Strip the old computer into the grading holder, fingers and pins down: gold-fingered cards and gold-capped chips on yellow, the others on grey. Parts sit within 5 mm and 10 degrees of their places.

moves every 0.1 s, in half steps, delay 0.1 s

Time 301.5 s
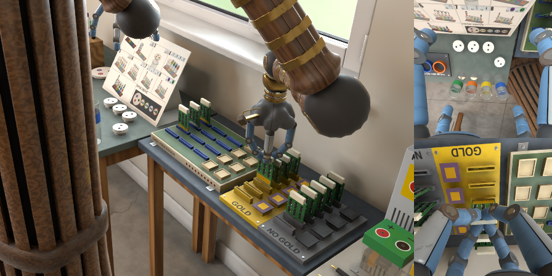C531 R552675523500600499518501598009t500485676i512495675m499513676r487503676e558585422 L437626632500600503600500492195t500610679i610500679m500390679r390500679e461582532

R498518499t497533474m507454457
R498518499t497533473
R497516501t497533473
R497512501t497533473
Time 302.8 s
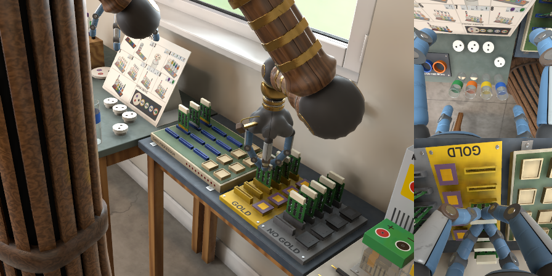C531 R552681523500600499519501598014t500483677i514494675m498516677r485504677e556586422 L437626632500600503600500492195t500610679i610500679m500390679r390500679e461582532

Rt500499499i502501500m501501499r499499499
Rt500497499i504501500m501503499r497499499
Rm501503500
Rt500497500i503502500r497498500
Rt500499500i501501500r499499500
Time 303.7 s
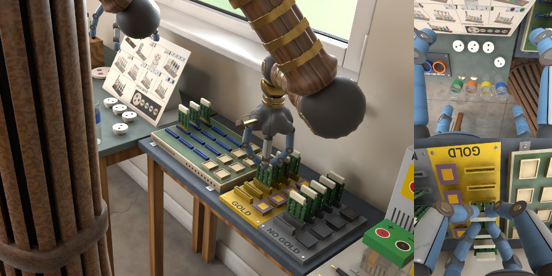C531 R551676524500600499519501598029t500476678i522498677m500525678r477501678e557586423 L437626632500600503600500492195t500610679i610500679m500390679r390500679e461582532

R455470552i503502501
R441482567500498500500i502501501r499499501
R433490577
R432494578500498500500e483518588
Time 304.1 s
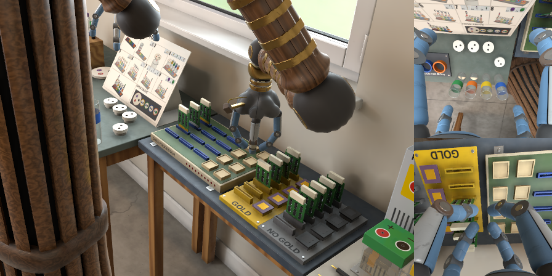C531 R540672538500600499518501598032t500475678i525500679m500526678r475500679e555590437 L437626632500600503600500492195t500610679i610500679m500390679r390500679e461582532

R433494577
R434494575503498499500
R433494577503496499500
R433494577
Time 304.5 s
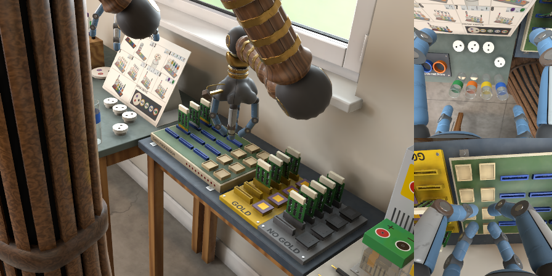C531 R525671556500600498516502599032t500475678i525500679m500526678r475500679e549593456 L437626632500600504600500492195t500610679i610500679m500390679r390500679e461582531

R433494577503498499500e478496587
R433494577503496499500e480490588
R435492578e477486589
R435492578504498500500e475482590
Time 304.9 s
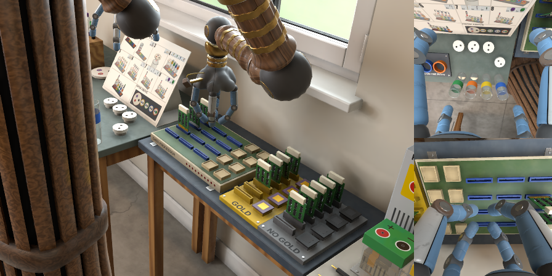C531 R512670571500600498514502599032t500475678i525500679m500526678r475500679e545592471 L437626632500600504600500492195t500610679i610500679m500390679r390500679e461582531

R435494578504498500500e471478588
R436494576e467474590
R439496575504498500500
R444506567
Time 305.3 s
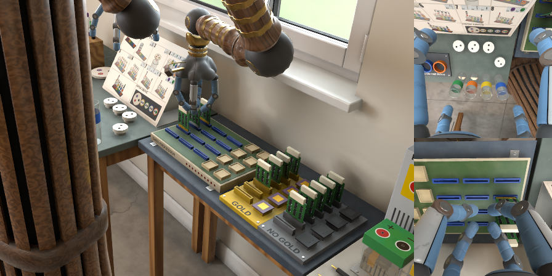C531 R496670591500600499512501599032t500475678i525500679m500526678r475500679e536586496 L437626632500600503600500492195t500610679i610500679m500390679r390500679e461582531

R456518555
R474528531
R493532512
R502520501
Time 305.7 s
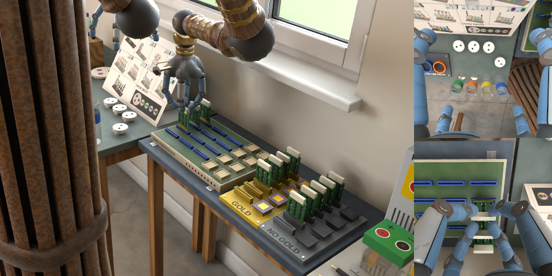C531 R489676599500600499512501599032t500475678i525500679m500526678r475500679e529584505 L436626632500600503600500492195t500610679i610500679m500390679r390500679e461582531

hold
hold
hold
R500498500
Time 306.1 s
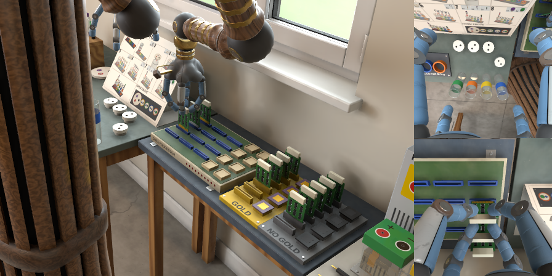C531 R490676599500600500512500599032t500475678i525500679m500526678r475500679e529584504 L437626632500600503600500492195t500610679i610500679m500390679r390500679e461582531

Ri499500500r501500500
Rt500504501i495500500m500496501r505500500
hold
Rt500505500i495500500m500495500r506500500
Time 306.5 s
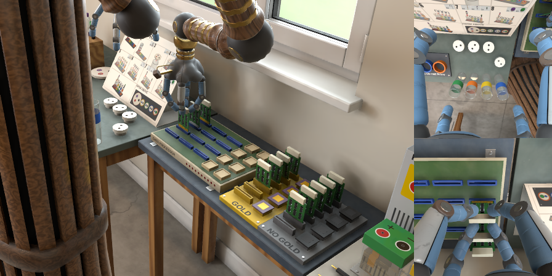C531 R490676599500600500512500599027t500477679i522500679m500523679r478500679e529584505 L436626632500600503600500492195t500610679i610500679m500390679r390500679e461582531

Rt500506500i494500500m500494500r506500500
Rt500506500i494500500m500494500r506500500
Rt500500499i499500499m500494499r502500499
Rt500503498i496501498m500497498r504500498
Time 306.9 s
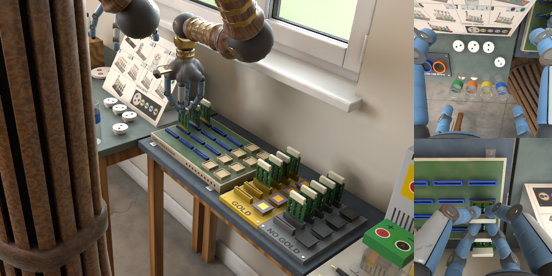C531 R490676599500600500512500599018t500481680i519499680m500519680r482500680e529584504 L436626632500600503600500492195t500610679i610500679m500390679r390500679e461582531

Rt500518489i475501484m500476484r526500483
Rt500531480i458501468m500460469r542499468
Rt500534476i455501462m502457464r544498463
R501490498t500533475i458504464m504457463r544496461
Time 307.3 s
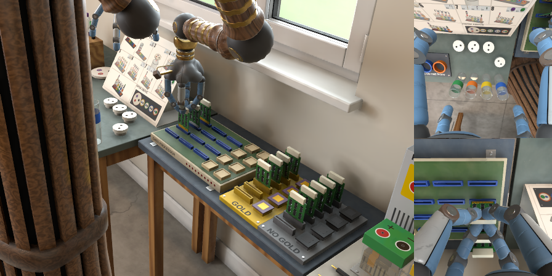C531 R490677599500600500512500599011t500484678i512496676m497514677r486503677e529584504 L437626632500600503600500492195t500610679i610500679m500390679r390500679e461582531

R500484500t500535472i456505460m504454458r547495456
R500474500i457506461
R499470497r547494456e511488509
R508468486i457507461r547493456
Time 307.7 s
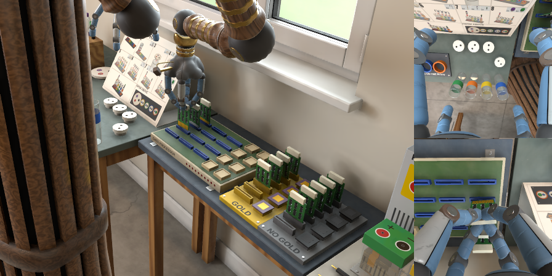C531 R490673599500600500512500599009t500486677i511496676m498514677r487504677e530584504 L436626632500600503600500492195t500610679i610500679m500390679r390500679e461582531

R517468471
R531480448i457508461r547491456
R547492428
R556500414i458509461e537528418
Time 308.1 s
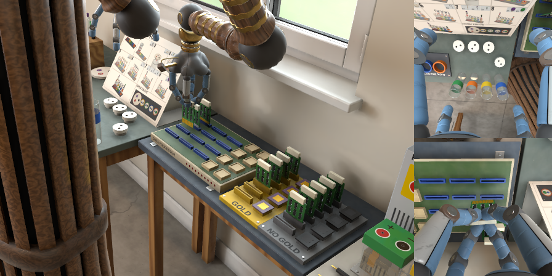C531 R497668589500600501512499599009t500486677i511496676m498514677r487504677e537587492 L436626632501600503600500492195t500610679i610500679m500390679r390500679e461582531

R557502413498502499500e534524415
R556504414t499534473i458510462m504454458r547490456e532516419
R552504417498502499500e549496429
R554504418t499534473i458511462r547489456e551490430
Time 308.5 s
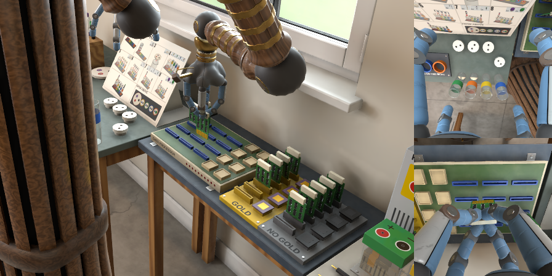C531 R509668570500600502513498599009t500486677i511496676m498514677r487504677e547591472 L437626632500600503600500492195t500610679i610500679m500390679r390500679e461582531

R557504415496502500500e537496422
R557502413t499534473i458512462r547488456e530496418
R556502414497504501500e529492417
R556504414t499534473i458513462r547487456e529488417
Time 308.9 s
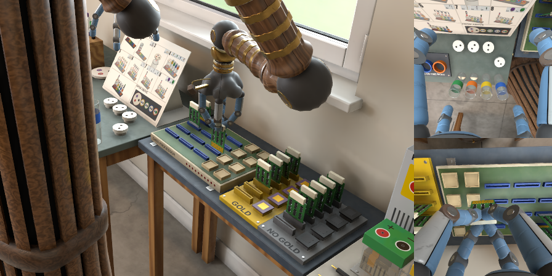C531 R520669554500600501515499599009t500486677i511496676m498514677r487504677e552590457 L437626632500600503600500492195t500610679i610500679m500390679r390500679e461582531

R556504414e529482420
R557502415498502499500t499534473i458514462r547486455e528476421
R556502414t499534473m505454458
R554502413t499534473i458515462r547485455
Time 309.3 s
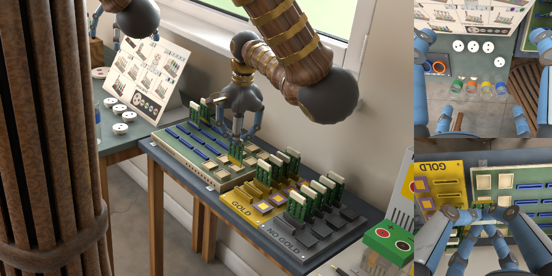C531 R533670535500600501517499599009t500486677i512496676m498514677r487504677e558587437 L437626632500600503600500492195t500610679i610500679m500390679r390500679e461582531

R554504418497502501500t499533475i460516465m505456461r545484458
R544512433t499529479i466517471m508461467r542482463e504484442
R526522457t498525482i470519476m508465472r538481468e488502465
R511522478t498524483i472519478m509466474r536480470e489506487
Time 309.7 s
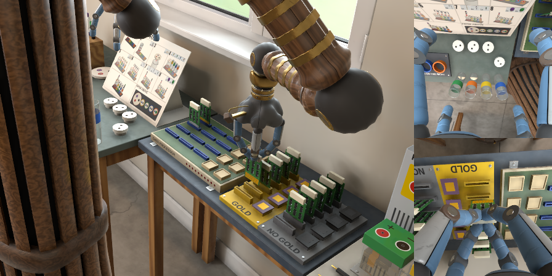C531 R544673518500600501517499598008t500486677i511496675m496513676r486504677e561581417 L437625631500600503600500492195t500610679i610500679m500390679r390500679e461582532

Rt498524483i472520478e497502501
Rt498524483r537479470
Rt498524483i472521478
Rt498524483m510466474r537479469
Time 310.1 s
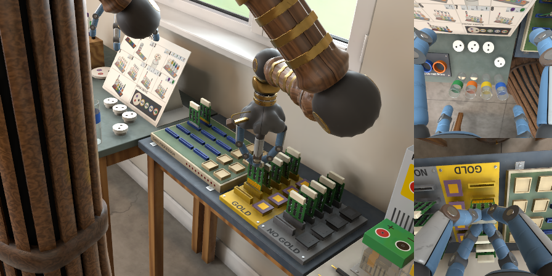C531 R544674517500600500517500598008t500486677i511496676m496513676r486504677e560581416 L437626632500600503600500492195t500610679i610500679m500390679r390500679e461582532

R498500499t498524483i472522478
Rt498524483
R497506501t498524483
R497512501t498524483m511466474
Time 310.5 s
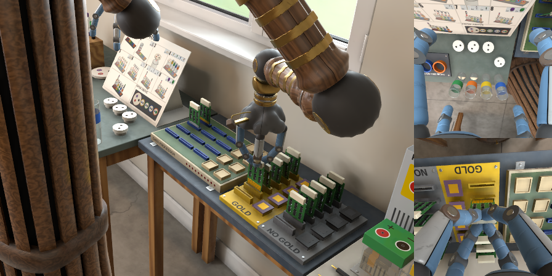C531 R544675517500600500517500598008t500486677i511496676m496513677r486504677e560581416 L437625631500600503600500492195t500610679i610500679m500390679r390500679e461582532

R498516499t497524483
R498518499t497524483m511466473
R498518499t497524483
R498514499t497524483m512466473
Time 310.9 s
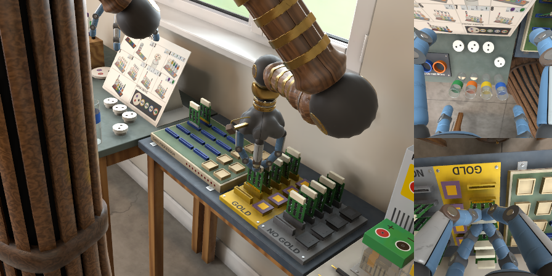C531 R544679517500600500517500598008t500486677i511496676m496513677r486504677e559582417 L437626632500600503600500492195t500610679i610500679m500390679r390500679e461582532

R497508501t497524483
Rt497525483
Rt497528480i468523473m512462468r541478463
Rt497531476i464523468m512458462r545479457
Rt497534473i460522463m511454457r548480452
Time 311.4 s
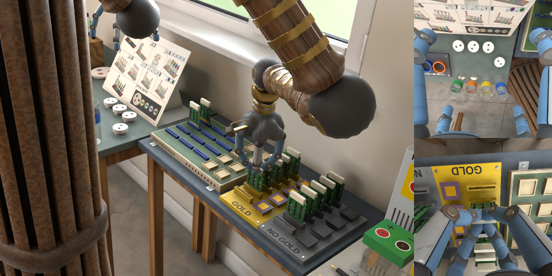C531 R544680517500600500517500598007t500487677i511496676m496513676r486504677e559583417 L437626632500600503600500492195t500610679i610500679m500390679r390500679e461582532

R498502499t498518488i474510481m504474481r533491475
Rt500499500i500500501m500500501r500500501
Rt500499500i501500500m500501500r499500500
Rt500499500i502501500m501501500r499499500
Rt500499500i502501500m501501499r499499499
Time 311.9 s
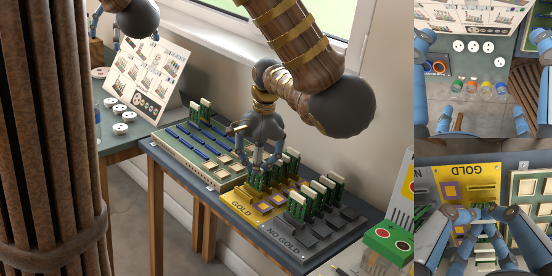C531 R545680517500600500517500598013t500484677i512495676m496516678r484505678e559583417 L437626632500600503600500492195t500610679i610500679m500390679r390500679e461582532

Rt500498499i502501500m500501499r498499499
Rt500493500i509503501m502506500r493497500
Rt500492501i511504502m503508501r492496501
Ri511505503m504509502r493496501
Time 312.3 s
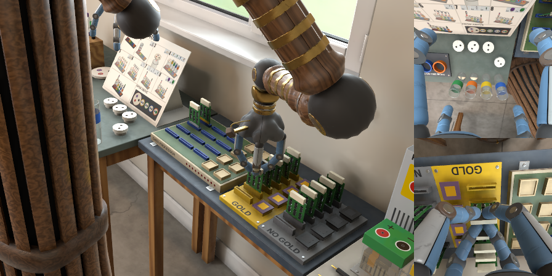C531 R545681517500600500517500598023t500477678i520498677m498520677r478502678e559583417 L437626632500600503600500492195t500610679i610500679m500390679r390500679e461582532

Rt500498501i505502502m504508502r497498501
R496488502t500499501i502501501m503508502r498499500
R495468504i501500500m502507502
R488458521m500501501
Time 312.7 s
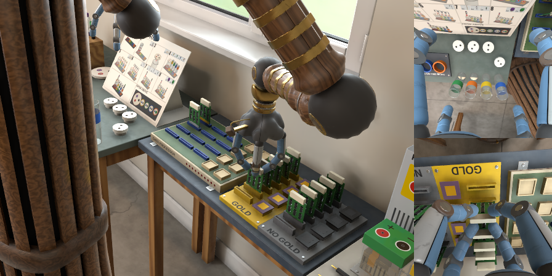C531 R544679517500600500517500598034t500475679i525500679m502528679r475500679e559583417 L437626632500600503600500492195t500610679i610500679m500390679r390500679e461582532

R474464547m498498500
R460476571m498496499
R452488585500498500500
R451492590
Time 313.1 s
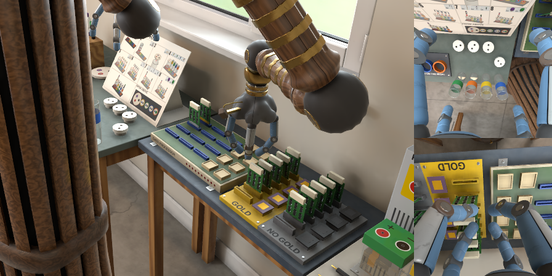C531 R537672532499600500517500599033t500474679i526500679m500526679r474500678e558587431 L437626632500600504600500492195t500610679i610500679m500390679r390500679e461582532

R451494590
R451494590501498498500
R450494591
R451494590503498499500
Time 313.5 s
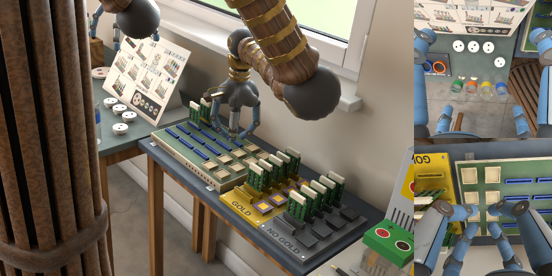C531 R528671550499600499516501599032t500474679i526500679m500526679r474500678e554590447 L437626632500600504600500492195t500610679i610500679m500390679r390500679e461582531

R452494588503496499500
R453492586e484488597
R453492586503498499500e484482597
R455492587e479478597
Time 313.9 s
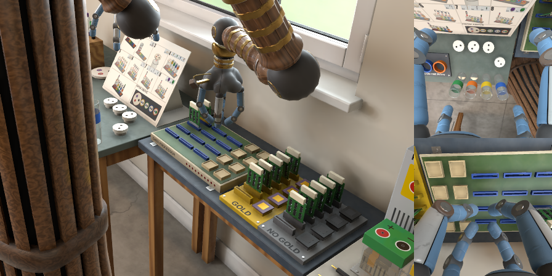C531 R517670573499600499514501599032t500474679i526500679m500526679r474500678e548589474 L437626632500600504600500492195t500610679i610500679m500390679r390500679e461582531

R454494589503498499500e477474598
R453494591e471470599
R452492592503498499500e464466600
R455496587e458464594
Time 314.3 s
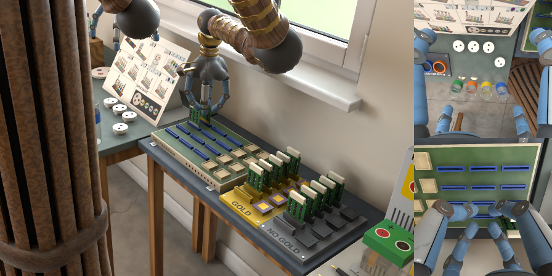C531 R506669593500600498513502599032t500474679i526500679m500526679r474500678e541583497 L437626632500600504600500492195t500610679i610500679m500390679r390500679e461582531

R460510579504498500500e455466583
R470522562
R485532533
R498530511
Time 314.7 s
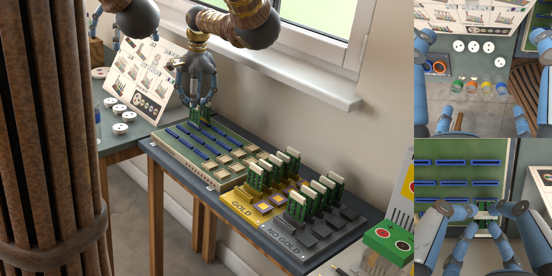C531 R499674606500600498512502599032t500474679i526500679m500526679r474500678e531578511 L436626632500600503600500492195t500610679i610500679m500390679r390500679e461582531

R504516500
R504502498503500499500
hold
hold
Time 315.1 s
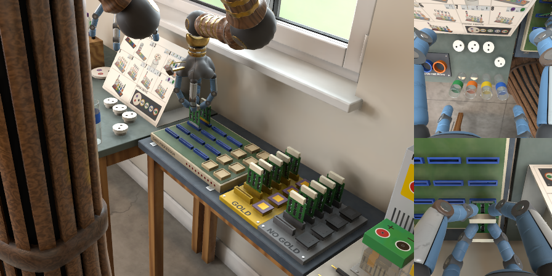C531 R499676606500600500512500599032t500474679i526500679m500526679r474500678e531578511 L437626632500600503600500492195t500610679i610500679m500390679r390500679e461582531

hold
hold
R501498498
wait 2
Rt500502499i499500500m500499500r501500500
Rt500506499i495500500m500496500r504500500
Rt500505500m500496500
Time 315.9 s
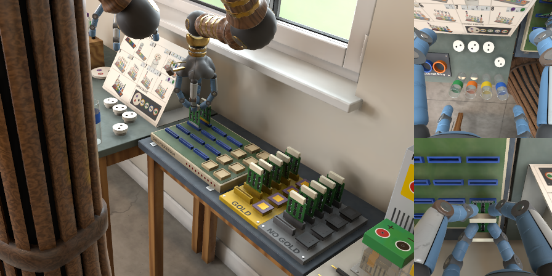C531 R500676607500600500512500599029t500477678i525500679m500525679r475500679e531578511 L437626632500600503600500492195t500610679i610500679m500390679r390500679e461582531

Rt500504500i495500500m500495500r504500500
Rt500499500i495500500m500495500r504500500
Ri495500500m500495500r504500500
Ri500500499m500495500r505500500
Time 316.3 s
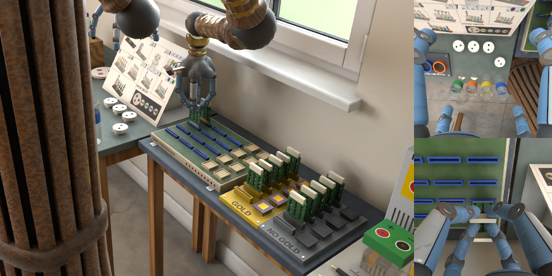C531 R500676607500600500512500599022t500478679i520500680m500519679r480500679e531578511 L436626632500600503600500492195t500610679i610500679m500390679r390500679e461582531

Rm500495500r505500500
Rm500500499r505500500
Rt500503499i494501498m500494497r505500498
Rt500518490i472501484m500473483r525500483
Rt500531479i456501466m500457465r542500464
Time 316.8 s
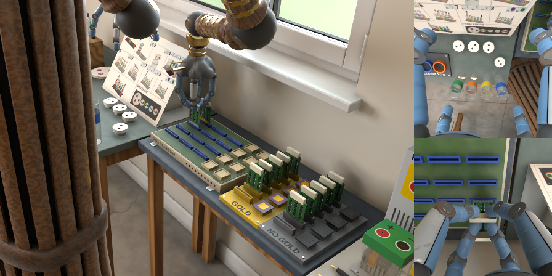C531 R500677607500600500512500599018t500479678i520499679m499516678r484500679e531578511 L437626632500600503600500492195t500610679i610500679m500390679r390500679e461582531

Rt500535473i451501456m502453456r547499455
R499490497t500533475i456505460r545498457
R501482498i459507464r545497458
R501472498i461509465r545496458
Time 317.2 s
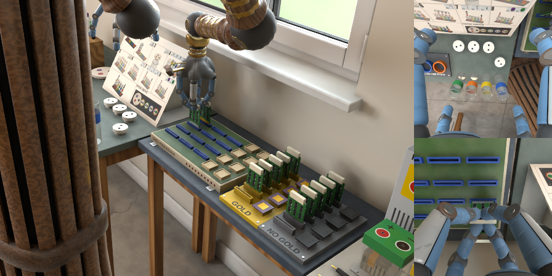C531 R500677607500600500512500599010t500483676i511494674m498512676r487502676e531578510 L437626632500600503600500492195t500610679i610500679m500390679r390500679e461582531

R500468496t500531476
R507464481
R516464461i460511465r544494458
R529470436e545516443
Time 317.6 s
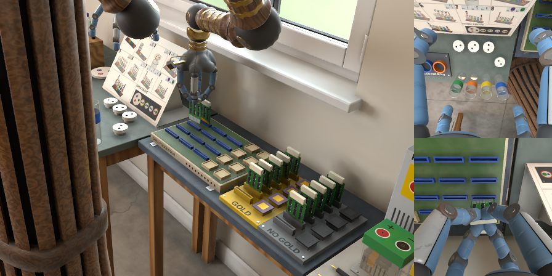C531 R500670605500600500512500599009t500484675i512494675m499512676r488503676e534578508 L436626632500600503600500492195t500610679i610500679m500390679r390500679e461582531

R540476417i460513465r544493458e549522425
R546482407e543528412
R546484404e537526410
R545484406497502501500t499530477i461515465m501454457r545492458e532522412
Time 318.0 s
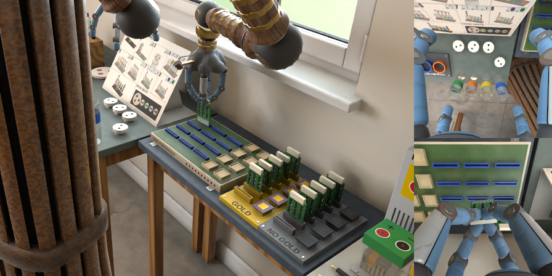C531 R509664589500600501512499599009t500484675i512494675m499512676r488503676e545584490 L437626632500600503600500492195t500610679i610500679m500390679r390500679e461582531

R544484407e527518411
R545484406t499530477i461516464r545491457e524514412
R545484406497502498500e524508412
R545484406e524502412
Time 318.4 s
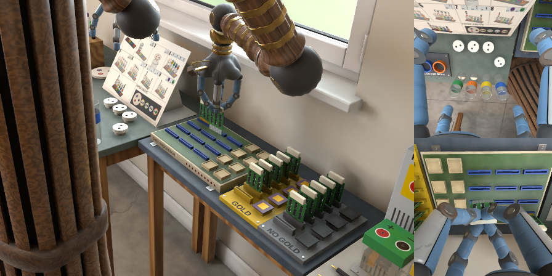C531 R520660565500600501513499599009t500484675i512494675m499512676r488503676e552590462 L437626632500600503600500492195t500610679i610500679m500390679r390500679e461582531

R545484406497502501500t499530477i461518465r545490457e523498411
R545484406497502501500e523492411
R545484406e523486414
R546484407496502500500t499530477i461519464m501453456r545489456e523480414
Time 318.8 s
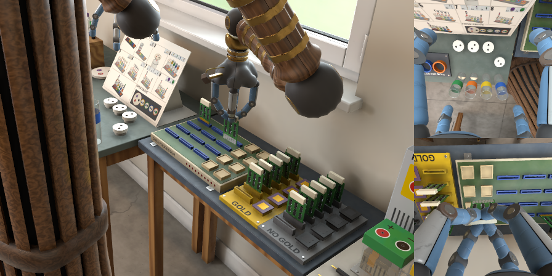C531 R530656545500600502514498599009t500484675i512494675m499512676r488503676e557588440 L437626632500600503600500492195t500610679i610500679m500390679r390500679e461582532

R544486407t499530477i461520464e521474415
R545490406497502501500t499530477r545488457e518470411
R545496406497502501500t499530477i461521465
R545498406t498530477r545487457
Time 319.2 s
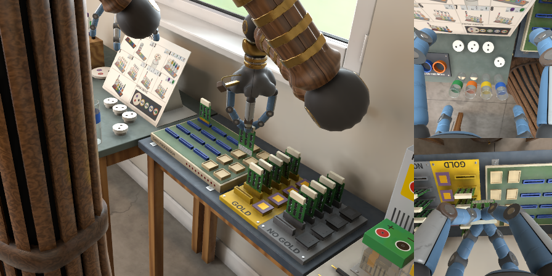C531 R539654527500600501516499599009t500484676i512494675m498512676r488503676e560584424 L437626632500600503600500492195t500610679i610500679m500390679r390500679e461582532

R545500406498502499500t498530477i461522464m502453455
R545506406t498530477i461523464r545487456
R544512407497502501500t498530477r545486456
R540524412t498530477i462524464e518436431
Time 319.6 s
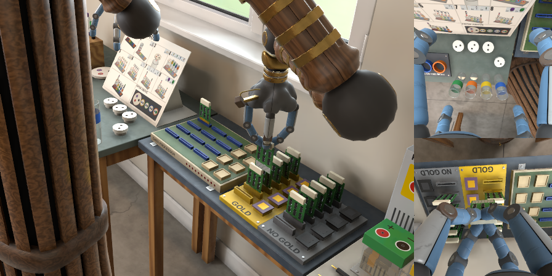C531 R549654506501600501517499599009t500484676i512494675m498512676r488503676e561575402 L437626631500600503600500492195t500610679i610500679m500390679r390500679e461582532

R538538416t498530477e534422446
R536552424t498530477r545485456e532430461
R531562432t498530477e509460468
R522560451t498530477e493490480
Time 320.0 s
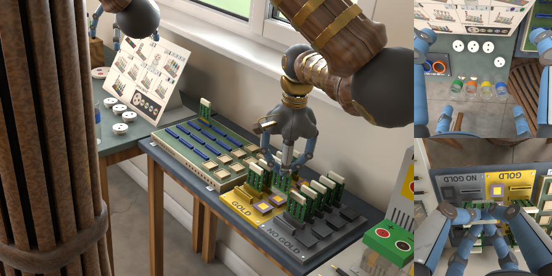C531 R559665485500600500518500598009t500484676i512494675m498512676r487502676e565558386 L437626632500600503600500492195t500610679i610500679m500390679r390500679e461581532

R510550471t498530477e503496499
R501530487t498530476e511494509
Rt498530476r545484455e508496507
Rt498530476
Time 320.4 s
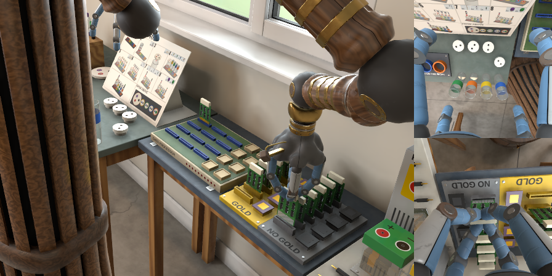C531 R562675479500600500517500598009t500484676i512494675m498512676r487502676e565558386 L437625632500600503600500492195t500610679i610500679m500390679r390500679e461582532

Rt498530476
Rt497530476
R498498499t497530476r545483455
Rt497530477i462524465
R496502502501500498500t497530477
R496506502t497530476m502454456
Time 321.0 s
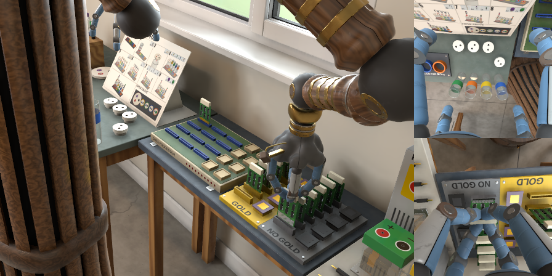C531 R562674479500600500518500598009t500484676i512494675m498512676r487502676e565558386 L437626631500600503600500492195t500610679i610500679m500390679r390500679e461582532

R496510500499500497500t497530476
R496514500t497530476r545482455
R497518501t497531476
R498518499t497531476
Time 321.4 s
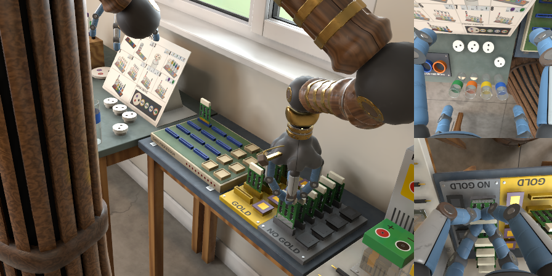C531 R561678480502600500518500598009t500484676i512494675m498512676r487502676e565560387 L437626632500600503600500492195t500610679i610500679m500390679r390500679e461582532

R498516499t497531476r546482454
R497510501t497531476
R497504498t497531476m503454456r546481454
R497500498t497531476
